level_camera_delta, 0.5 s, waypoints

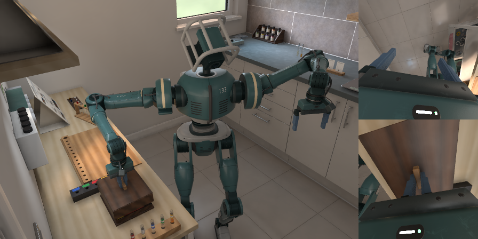R -293 896 966, -1 100 1, -85 0 -53, 13. L 510 658 1014, 0 100 0, -100 0 -7, 110. Base. Camera 1013, -2 51 86, 100 4 0

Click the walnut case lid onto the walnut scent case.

R499508499500500500487 L500500500 B500500500
